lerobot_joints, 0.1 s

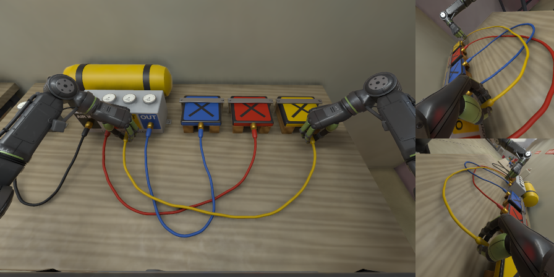R joints 44 48 -29 70 92 -95 -85, 483 -352 905, 2 -1 -100, -3 100 -1, 11, tips 15 32 125, 24 59 126, 5 58 126, -10 43 56, -22 41 51. L joints 43 46 -34 79 91 -87 -74, 490 277 903, 5 0 -100, 0 100 0, 11, tips 14 -31 124, 24 -58 125, 6 -58 125, -10 -43 56, -22 -42 51. Torso joints 457. Base. Head 0 53. Camera 97 0 1418, 60 0 -80, 0 -100 0
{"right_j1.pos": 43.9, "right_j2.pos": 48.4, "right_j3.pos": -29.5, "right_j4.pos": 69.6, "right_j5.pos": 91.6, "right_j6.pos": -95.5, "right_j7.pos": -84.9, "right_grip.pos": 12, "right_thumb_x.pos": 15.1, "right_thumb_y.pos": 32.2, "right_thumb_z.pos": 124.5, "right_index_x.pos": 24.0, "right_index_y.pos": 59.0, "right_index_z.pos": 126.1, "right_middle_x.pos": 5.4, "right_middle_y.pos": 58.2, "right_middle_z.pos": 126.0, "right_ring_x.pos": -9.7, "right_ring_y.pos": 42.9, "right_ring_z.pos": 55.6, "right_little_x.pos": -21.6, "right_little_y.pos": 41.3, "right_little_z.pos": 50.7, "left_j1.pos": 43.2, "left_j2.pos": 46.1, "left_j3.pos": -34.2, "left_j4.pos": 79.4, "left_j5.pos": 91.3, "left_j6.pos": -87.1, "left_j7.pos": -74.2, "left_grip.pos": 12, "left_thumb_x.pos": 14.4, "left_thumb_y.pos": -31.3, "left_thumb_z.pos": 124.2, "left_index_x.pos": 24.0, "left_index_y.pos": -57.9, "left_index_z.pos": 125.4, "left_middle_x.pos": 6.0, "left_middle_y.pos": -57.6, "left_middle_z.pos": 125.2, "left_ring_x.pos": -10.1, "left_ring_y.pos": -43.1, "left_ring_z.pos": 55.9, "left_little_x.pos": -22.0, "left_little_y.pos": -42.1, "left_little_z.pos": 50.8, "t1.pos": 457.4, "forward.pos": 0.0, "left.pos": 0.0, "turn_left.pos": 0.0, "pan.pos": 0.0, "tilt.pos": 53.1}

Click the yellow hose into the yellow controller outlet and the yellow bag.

{"right_j1.pos": 44.9, "right_j2.pos": 47.6, "right_j3.pos": -29.9, "right_j4.pos": 68.0, "right_j5.pos": 91.1, "right_j6.pos": -95.7, "right_j7.pos": -85.4, "right_grip.pos": 0, "right_thumb_x.pos": 15.1, "right_thumb_y.pos": 53.2, "right_thumb_z.pos": 116.9, "right_index_x.pos": 22.4, "right_index_y.pos": 49.6, "right_index_z.pos": 122.9, "right_middle_x.pos": 5.2, "right_middle_y.pos": 48.1, "right_middle_z.pos": 121.7, "right_ring_x.pos": -9.9, "right_ring_y.pos": 42.8, "right_ring_z.pos": 55.7, "right_little_x.pos": -21.2, "right_little_y.pos": 41.3, "right_little_z.pos": 50.8, "left_j1.pos": 44.1, "left_j2.pos": 45.5, "left_j3.pos": -34.5, "left_j4.pos": 77.9, "left_j5.pos": 91.1, "left_j6.pos": -87.5, "left_j7.pos": -74.9, "left_grip.pos": 0, "left_thumb_x.pos": 15.1, "left_thumb_y.pos": -51.2, "left_thumb_z.pos": 117.2, "left_index_x.pos": 21.8, "left_index_y.pos": -47.9, "left_index_z.pos": 122.0, "left_middle_x.pos": 5.3, "left_middle_y.pos": -49.1, "left_middle_z.pos": 121.2, "left_ring_x.pos": -10.4, "left_ring_y.pos": -42.5, "left_ring_z.pos": 56.1, "left_little_x.pos": -21.5, "left_little_y.pos": -41.7, "left_little_z.pos": 51.2, "t1.pos": 457.4, "forward.pos": 0.0, "left.pos": 0.0, "turn_left.pos": 0.0, "pan.pos": 0.0, "tilt.pos": 53.1}
